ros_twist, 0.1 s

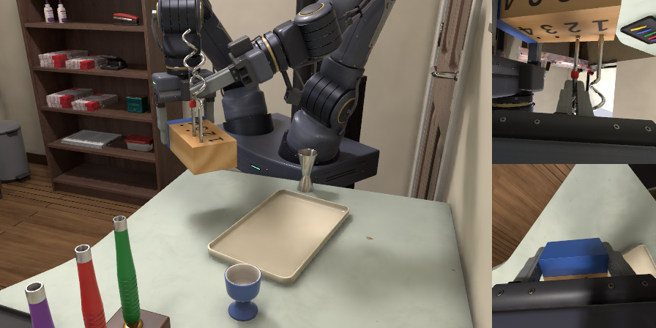R 453 205 948, 0 0 -100, -99 15 0, 80. L 475 301 1056, 81 -40 -42, 44 90 0, 5. Camera 808 924 1216, -53 -76 -39, -82 57 0

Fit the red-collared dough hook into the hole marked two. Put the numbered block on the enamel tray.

right_twist: {linear: {x: 0.000, y: 0.000, z: 0.000}, angular: {x: 0.00, y: 0.00, z: 0.00}}
right_gripper: {position: 0.070}
left_twist: {linear: {x: -0.003, y: 0.001, z: -0.006}, angular: {x: 0.00, y: 0.00, z: 0.00}}
left_gripper: {position: 0.000}
